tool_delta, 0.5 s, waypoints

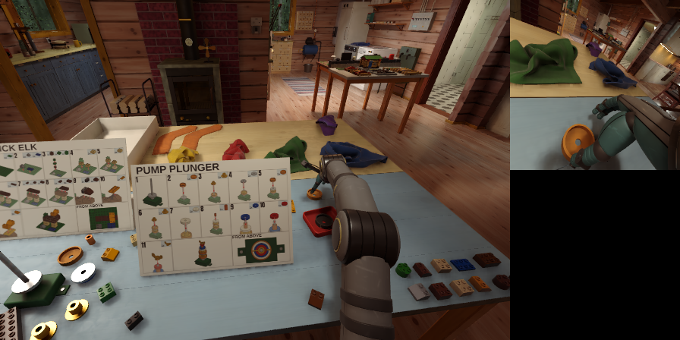R 242 527 672, -24 95 20, 65 0 76, 69, tips 13 -2 105, 20 80 105, 5 80 105. Base. Head -5 34. Camera 1357, 0 56 83, 100 0 0

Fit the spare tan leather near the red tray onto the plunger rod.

R502495508500500501501t500500500i500500500m500500500 B500500500 E501500
